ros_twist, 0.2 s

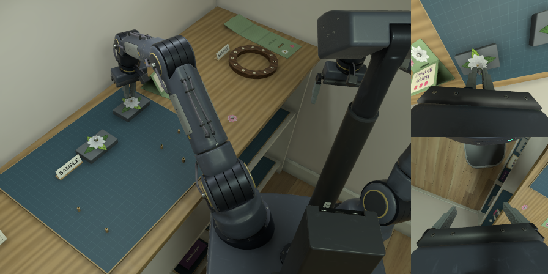R 367 -89 1110, 0 0 -100, 0 100 0, 110. L 507 544 932, 9 7 -99, -62 79 0, 12. Base. Camera -599 264 1930, 69 1 -73, 8 -99 6

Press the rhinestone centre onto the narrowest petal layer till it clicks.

right_twist: {linear: {x: 0.000, y: 0.000, z: 0.000}, angular: {x: 0.00, y: 0.00, z: 0.00}}
right_gripper: {position: 0.110}
left_twist: {linear: {x: 0.008, y: -0.016, z: -0.026}, angular: {x: 0.00, y: 0.00, z: 0.00}}
left_gripper: {position: 0.000}
cmd_vel: {linear: {x: 0.000, y: 0.000}, angular: {z: 0.00}}
